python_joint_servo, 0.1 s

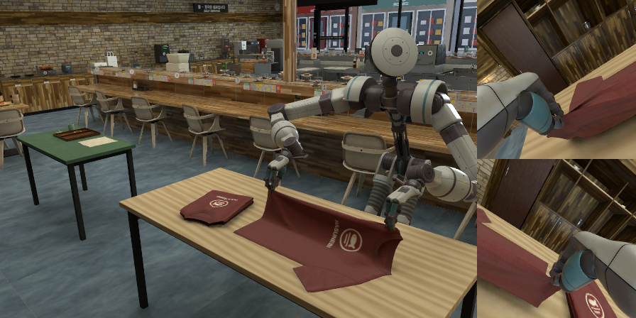R joints 81 67 -76 120 11 -55 79, 728 -288 162, 37 0 -93, 93 -1 37, 0, tips 20 49 153, 29 61 155, 5 60 153. L joints 35 40 -10 118 20 -60 28, 733 326 162, 37 -1 -93, -93 2 -37, 0, tips 22 -44 154, 31 -64 155, 7 -63 154. Torso joints 449. Base. Camera 2153 931 909, -67 -68 -30, -71 71 -4
right.servo_j([1.415, 1.164, -1.335, 2.100, 0.185, -0.957, 1.373])
right.gripper.move(0.000)
right.move_thumb(0.020, 0.049, 0.153)
right.move_index(0.029, 0.061, 0.155)
right.move_middle(0.005, 0.060, 0.153)
left.servo_j([0.619, 0.707, -0.172, 2.060, 0.353, -1.051, 0.483])
left.gripper.move(0.000)
left.move_thumb(0.022, -0.044, 0.154)
left.move_index(0.031, -0.064, 0.155)
left.move_middle(0.007, -0.063, 0.154)
torso.move(0.449)
base.move(0.000, 0.000, 0.000)

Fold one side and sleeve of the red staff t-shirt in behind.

right.servo_j([1.404, 1.168, -1.337, 2.107, 0.170, -0.958, 1.384])
right.move_thumb(0.026, 0.085, 0.136)
right.move_index(0.029, 0.037, 0.142)
right.move_middle(0.007, 0.051, 0.148)
left.servo_j([0.598, 0.708, -0.166, 2.067, 0.344, -1.038, 0.486])
left.move_thumb(0.026, -0.085, 0.135)
left.move_index(0.027, -0.035, 0.142)
left.move_middle(0.007, -0.051, 0.147)
